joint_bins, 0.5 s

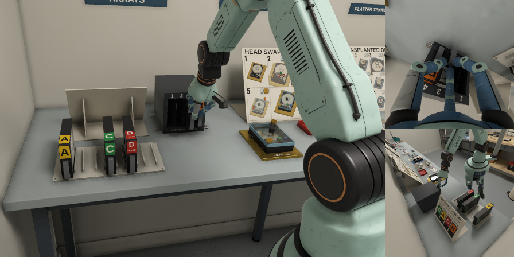R joints 49 30 101 6 20 -86, 374 -468 105, 23 -34 -91, 84 54 0, 14, tips 0 -15 147, 13 8 147, -12 8 146. Torso joints 280. Camera 111 519 560, 24 -86 -45, -95 -30 7

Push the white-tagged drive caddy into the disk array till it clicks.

130 146 96 127 142 127 29 128 128 128 128 128 128 126 127 129 128
